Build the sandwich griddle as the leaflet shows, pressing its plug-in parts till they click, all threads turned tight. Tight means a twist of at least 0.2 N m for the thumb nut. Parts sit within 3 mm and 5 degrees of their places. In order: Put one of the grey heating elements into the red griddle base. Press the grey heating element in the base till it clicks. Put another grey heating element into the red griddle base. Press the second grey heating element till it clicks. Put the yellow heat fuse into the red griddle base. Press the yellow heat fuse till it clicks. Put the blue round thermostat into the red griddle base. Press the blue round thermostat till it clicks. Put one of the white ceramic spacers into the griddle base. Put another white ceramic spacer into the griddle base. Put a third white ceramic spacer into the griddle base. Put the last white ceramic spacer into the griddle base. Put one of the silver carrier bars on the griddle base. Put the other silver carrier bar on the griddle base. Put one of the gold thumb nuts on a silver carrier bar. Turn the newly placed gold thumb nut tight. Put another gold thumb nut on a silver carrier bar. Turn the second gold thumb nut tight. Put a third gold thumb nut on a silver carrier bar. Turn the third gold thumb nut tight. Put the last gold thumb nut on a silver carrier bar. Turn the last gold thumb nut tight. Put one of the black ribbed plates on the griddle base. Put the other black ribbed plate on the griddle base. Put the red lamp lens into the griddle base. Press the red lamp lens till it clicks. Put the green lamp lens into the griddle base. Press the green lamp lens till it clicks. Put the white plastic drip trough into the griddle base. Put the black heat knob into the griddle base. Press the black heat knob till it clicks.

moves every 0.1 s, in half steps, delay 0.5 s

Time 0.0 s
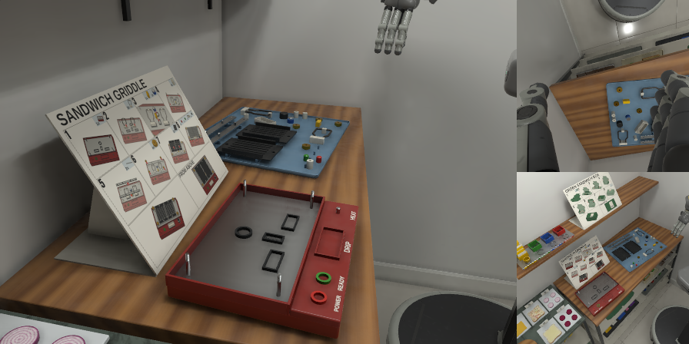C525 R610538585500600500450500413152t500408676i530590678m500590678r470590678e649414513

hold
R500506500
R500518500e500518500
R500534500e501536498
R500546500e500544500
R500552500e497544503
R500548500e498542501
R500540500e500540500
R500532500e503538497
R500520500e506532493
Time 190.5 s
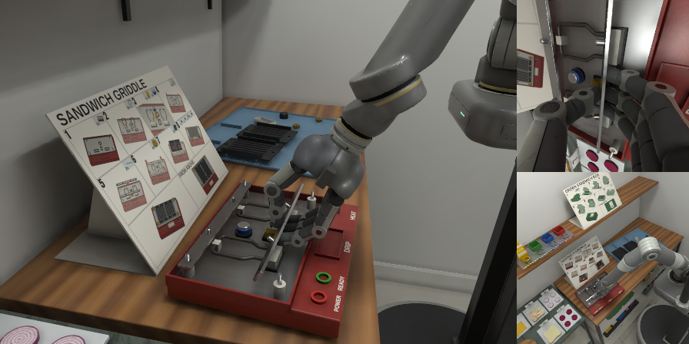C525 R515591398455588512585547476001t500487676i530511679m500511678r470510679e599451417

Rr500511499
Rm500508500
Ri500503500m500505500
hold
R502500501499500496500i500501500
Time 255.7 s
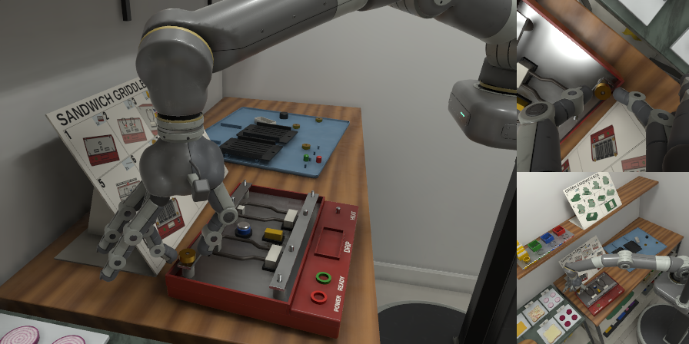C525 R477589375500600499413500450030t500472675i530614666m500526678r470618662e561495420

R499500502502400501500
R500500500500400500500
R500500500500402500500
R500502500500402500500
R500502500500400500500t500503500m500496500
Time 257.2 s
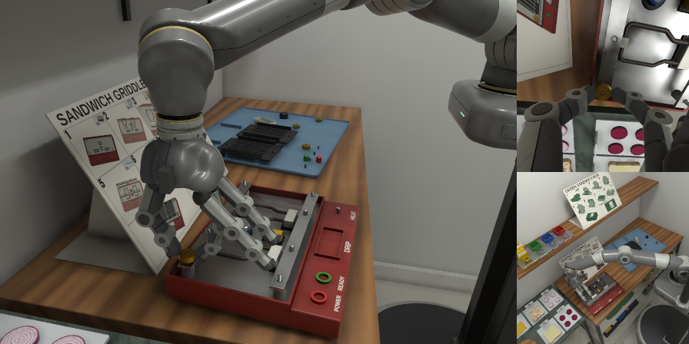C525 R477589375500600500599500483020t500477676i530624657m500521678r470625657e557495428

R500500500500600500500t500506498i500492505m500489496r500492505
R500500500500600500500t500502500i500492505m500495499
R500500500500600500500i500496502r500499500
R500500500500598500500t500503499i500501500r500500499
R500502500500598500500t500504499i500503498m500494498r500502499
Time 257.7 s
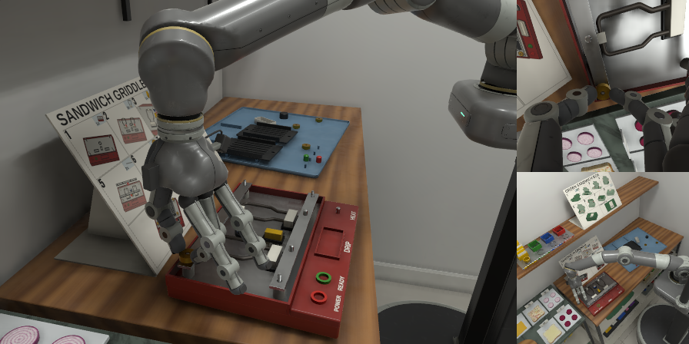C525 R477589375500600500571500430017t500479675i530613666m500519677r470614666e558494425

R499502502498600499500i500504498m500494498r500502499
R499502502498600499500i500503498r500503499
R499502502500598500500t500503499i500501499m500495498r500501499
R500502500500598500500t500501500i500499501m500498500r500499500
R500502500500592500500t500499500i500498501m500501500r500498501
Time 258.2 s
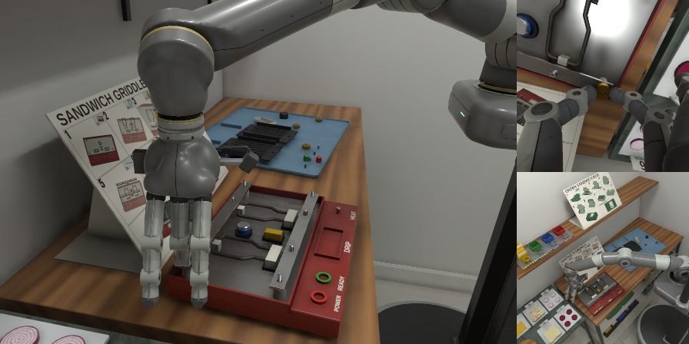C525 R477588374500600500484500401018t500479675i530607670m500520678r470607669e560494422

R502502501501558498500t500497500m500502500
Rt500496500m500503500
R500502500500502500500t500496500m500504500
Rt500495500i500508494m500504500r500508495
Ri500512491r500512492
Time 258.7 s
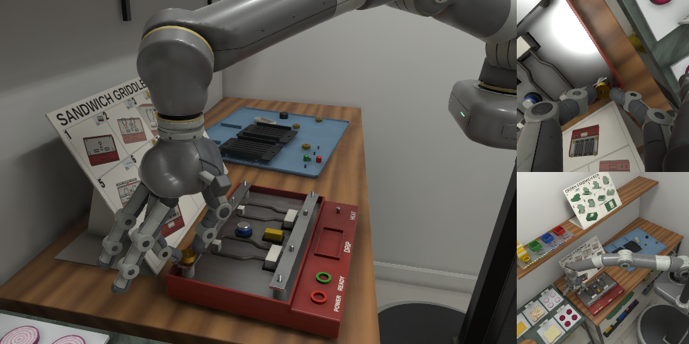C525 R477588375499600500407499463019t500478675i530609669m500521678r470609668e562494419

R500498500500492500500i500512491r500511491
R500498500500456500500i500508494r500507494
R500498500500416500500i500506496
R499498502500398500500
R500498500500396500500i500502498r500505496
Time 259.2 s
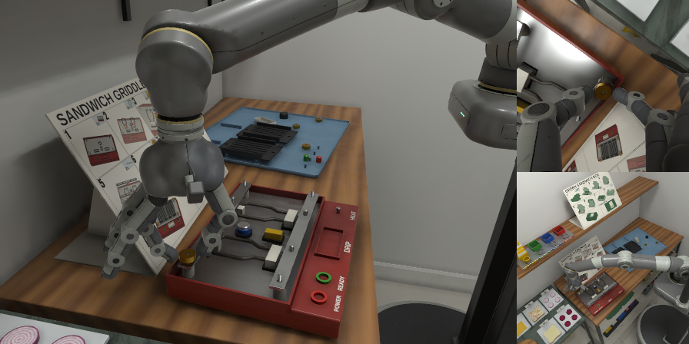C525 R477589375500600500404500471030t500473675i530614665m500526678r470617664e562495419

R500500500500398500500
R500500500500398500500r500502498
R501500502500398500500
R501498502500396500500
R500498500500396500500
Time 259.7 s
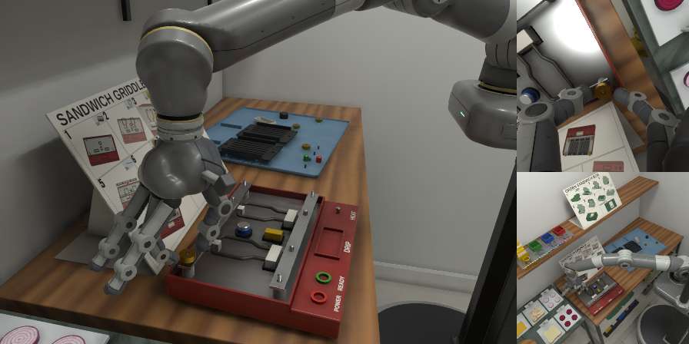C525 R477588375500600500448500415032t500472675i530624658m500526678r470623659e560495421

R500500500500398500500
R500502500500400500500
R500500500499402502500
R500500500499402502500
R500500500500404500500t500498500m500502500
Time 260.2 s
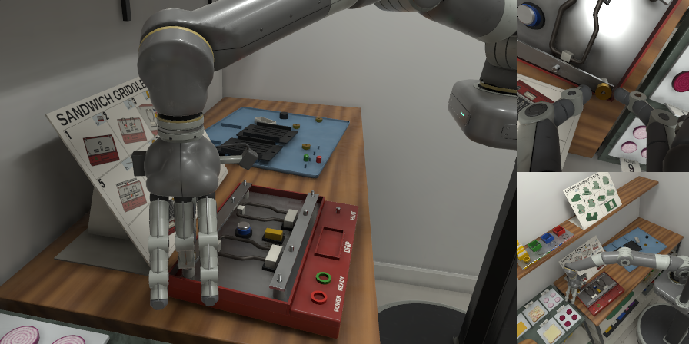C525 R477588375500600500543500410032t500472675i530624657m500526678r470625657e558494425

R500506500500436500500
R500508500500476500500m500501500
R500506500
R500502500
hold
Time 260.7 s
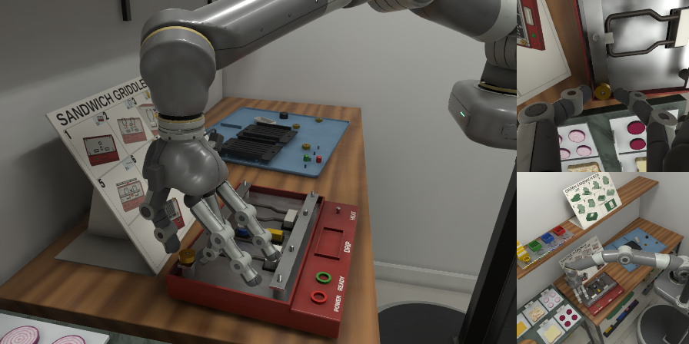C525 R477589375500600500598500483032t500471675i530624657m500527678r470625657e557495428

hold
Rt500502500m500498500
Rt500510500m500490500
Rt500506498i500498502m500490497r500498501
Rt500501500i500501500m500499500r500500499
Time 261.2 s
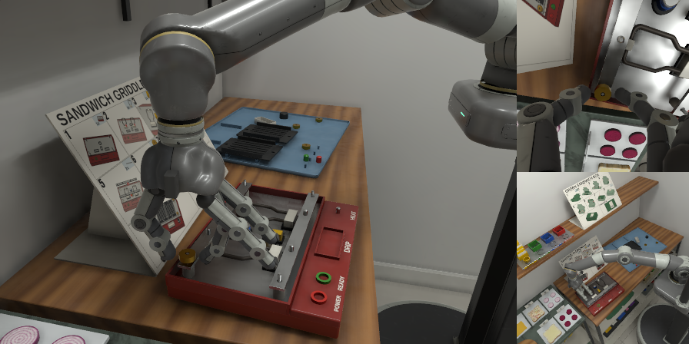C525 R477590374500600500600500493035t500470676i530624657m500528678r470625657e556495428

Rt500504501m500501501r500501499
Rt500509497i500498502m500485495r500499501
Rt500522491i500493506m500465483r500497503
Rt500531484i500493506m500453472r500493506
R499498502500502500500t500528486i500492506m500457475r500492506
R499498502500516500500i500492506m500458476r500492506
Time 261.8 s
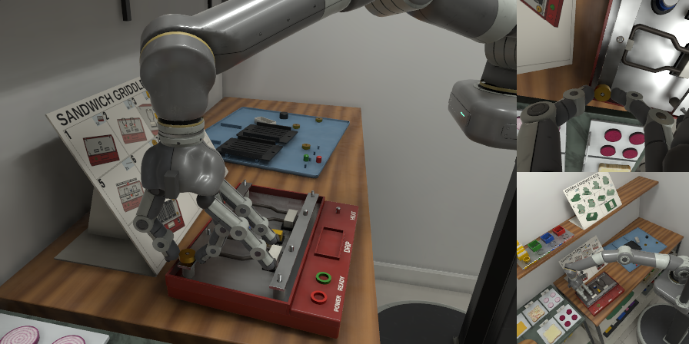C525 R477590374500600500600500493024t500475675i530625657m500522678r470624657e556495428

R500498500500534500500t500527487i500492506m500459477r500492506
R500498500500544500500i500492505m500459478r500492505
R500498500500546500500t500526488i500492505m500460478r500492505
R499498502500546500500i500492505r500492505
R501498502500544500500i500492505m500461479r500492505
